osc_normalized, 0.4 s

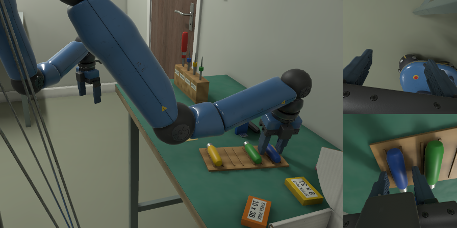R 559 -399 846, 14 19 -97, -81 59 0, 44. L 469 376 776, 4 0 -100, 2 -100 0, 94. Base. Camera -262 -765 1347, 66 61 -43, 70 -72 5

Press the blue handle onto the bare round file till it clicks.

[0.002, -0.001, -0.006, 0.000, 0.000, 0.000, 0.92, 0.000, 0.000, 0.000, 0.000, 0.000, 0.000, -1.00, 0.000, 0.000, 0.000]
